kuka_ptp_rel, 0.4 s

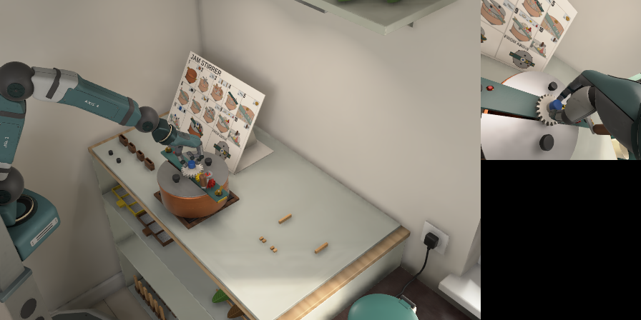R joints 47 16 112 14 0, 446 -389 168, 1 -2 -100, 69 -73 2, 11, tips 15 28 124, 15 65 126, 7 44 74. Torso joints 624. Base. Camera -647 -1158 1270, 68 37 -64, 45 -89 -4

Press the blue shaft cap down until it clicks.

PTP_REL {A1 0.03, A2 -0.23, A3 -0.08, A4 0.29, A5 -0.02}
GRIP(0.0)
SET_thumb({thumb_x 0.1, thumb_y 5.4, thumb_z -0.8})
SET_index({index_x 0.9, index_y -4.9, index_z -1.7})
SET_middle({middle_x 0.1, middle_y 0.0, middle_z -4.6})
